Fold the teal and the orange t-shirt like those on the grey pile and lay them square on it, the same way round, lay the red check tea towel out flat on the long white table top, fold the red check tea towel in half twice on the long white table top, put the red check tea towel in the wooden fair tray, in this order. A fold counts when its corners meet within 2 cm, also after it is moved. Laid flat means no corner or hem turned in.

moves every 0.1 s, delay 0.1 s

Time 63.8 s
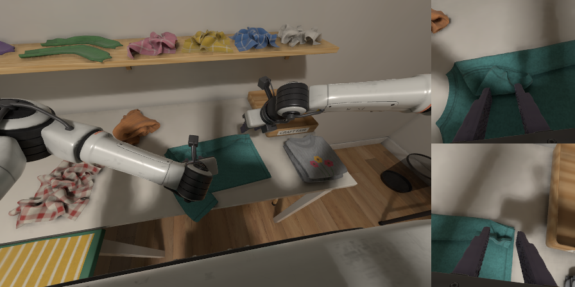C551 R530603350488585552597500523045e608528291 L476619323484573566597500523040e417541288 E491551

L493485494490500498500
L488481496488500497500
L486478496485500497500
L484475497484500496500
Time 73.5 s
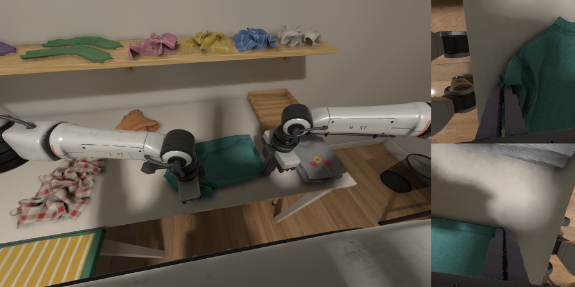C551 R545625312500600500523500403003e613537287 L479625291500600499477501597006e405544284 E491551

R500498502498500499500 L499488503
R500496503 L499486504499500500495
R499496502498500500500 L499485505
R499495502498500500500 L499484505499500500500
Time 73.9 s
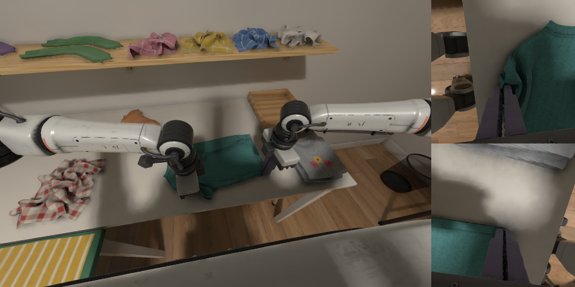C551 R545624313501600498523498403003e612537288 L478619293500600499477501597005e404541284 E491551

R499494503498500499500 L498484507499500500500
R499494504497500499500 L498483508499500500500
R499495505497500500500 L498484508
R499494505497500499500 L498484510499500500500
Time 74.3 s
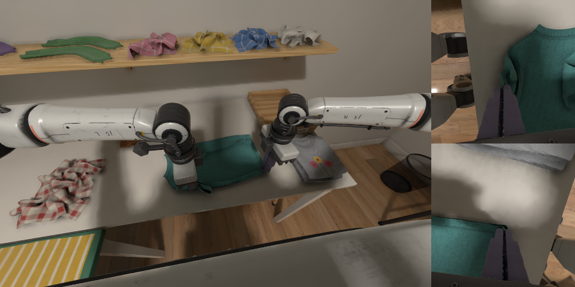C551 R544621314502600494523493403003e610536289 L478612295501600497477503597003e404538284 E491551

R499493506496500498500 L497483512497500499500
R498492508494500498500 L497483513496500499500
R498492510493500499500 L496484515495500499500
R498493511492500498500 L497485517495500499500
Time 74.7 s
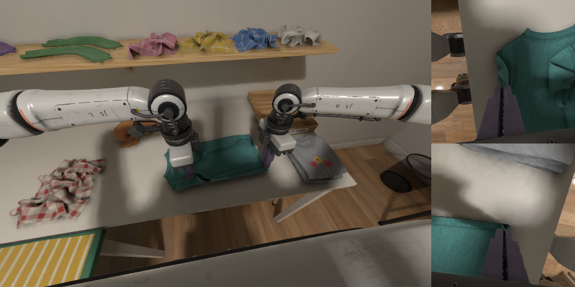C551 R544618317504599486523486404003e607535292 L476605301502600493477507597003e403535283 E491551

R498495511492500498500 L496490518495500499500
R497497510493500498500 L496496519495500499500
R497500509493500498500 L495503518495500499500
R498502508493500498500 L496510518496500499500
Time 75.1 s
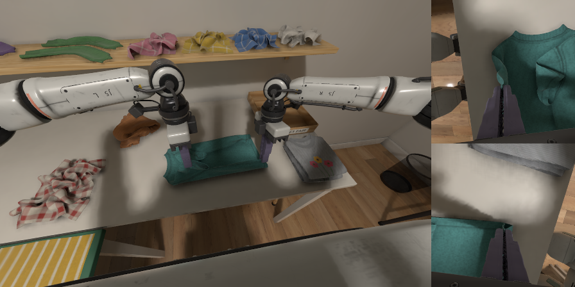C551 R542616322506597475522474406003e600535297 L474601309503599485477516596003e405534284 E491551

R498503508494500499500 L496517517496500499500
R498504508494500499500 L496519517496500499500
R499504507494500498500 L496518516496500499500
R499505506494500498500 L496516515497500499500
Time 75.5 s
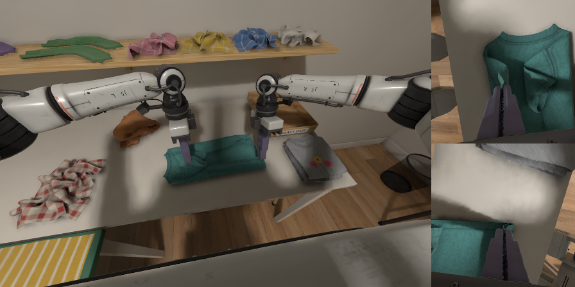C551 R542617325508593465522464409003e593537301 L473608316505597478478523595003e409538286 E491551

R499504505495500499500 L497515513498500499500
R499504505496500499500 L497513513498500500500
R499504505496500499500 L497512511498500500500
R499504504496500499500 L498511510498500499500
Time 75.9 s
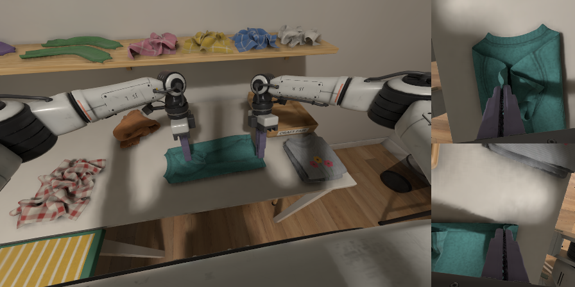C551 R541619328510590458521457412003e586539304 L471614322506596473478527594003e414542287 E491551

R499503503497500499500 L498510509
R499503503497500499500 L498509508499500500500
R499503502497500499500 L499508507499500500500
R499503502 L499506505499500500500
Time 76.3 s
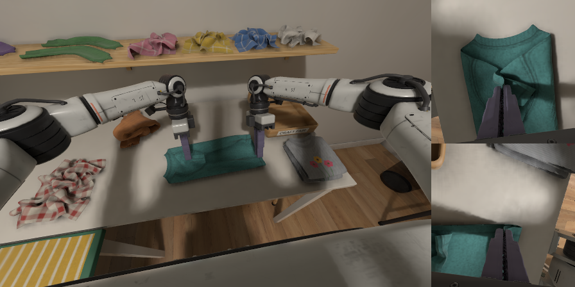C551 R541620329511587453520451415003e581541306 L470618326507595471478530593003e417544288 E491551

R500502501499500500500 L499504503499500500500
hold
hold
hold
